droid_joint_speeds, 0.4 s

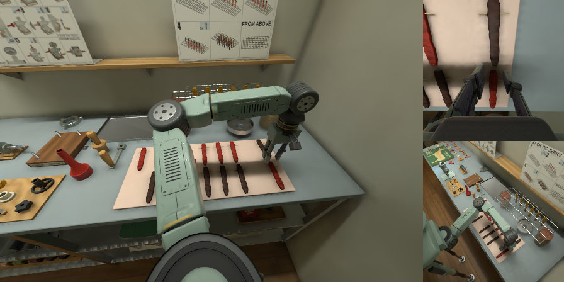R joints -17 103 78 109 74 97 86, 578 -288 53, 1 1 -100, -1 -100 -1, 38. Torso joints 562. Base. Head -6 43. Camera 239 -9 477, 73 -8 -68, -11 -99 0

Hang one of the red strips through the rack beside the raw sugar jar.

[0.00, -0.01, 0.01, -0.01, 0.00, 0.00, 0.00, 0.69, 0.000, 0.000, 0.000, 0.000, 0.00, 0.00]
